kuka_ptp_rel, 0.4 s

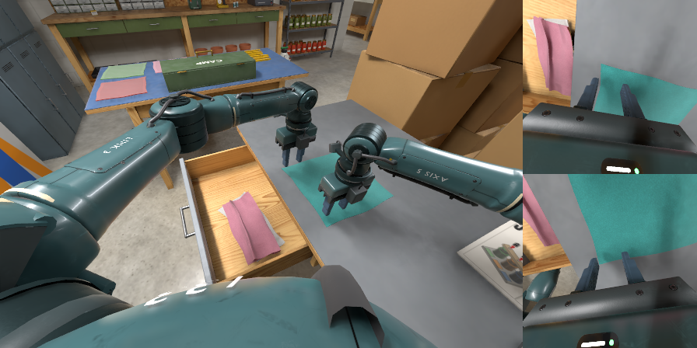R joints 78 25 -88 96 -102 88 30, 453 -62 847, 1 0 -100, 66 -75 1, 42. L joints 82 9 -89 50 85 -85 -96, 595 82 851, -1 0 -100, 69 -72 -1, 40. Torso joints 352. Base. Head 18 46. Camera 106 25 1281, 66 22 -72, 31 -95 0

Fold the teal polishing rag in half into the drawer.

R: PTP_REL {A1 0.05, A2 -0.06, A3 -0.09, A4 -0.40, A5 0.72, A6 0.45, A7 -2.31}
L: PTP_REL {A1 -0.10, A2 -1.43, A3 0.12, A4 -1.91, A5 -0.13, A6 0.05, A7 -0.48}
